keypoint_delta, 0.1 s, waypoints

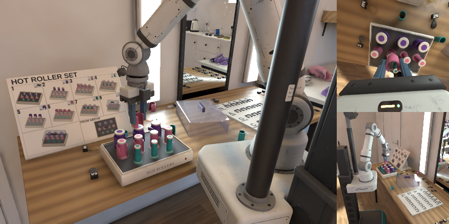R -92 363 737, 0 100 0, 65 0 76, 36. Base. Camera 533, 1 41 91, 100 -3 0

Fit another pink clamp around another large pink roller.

R519502511502500512500499491 B500500500
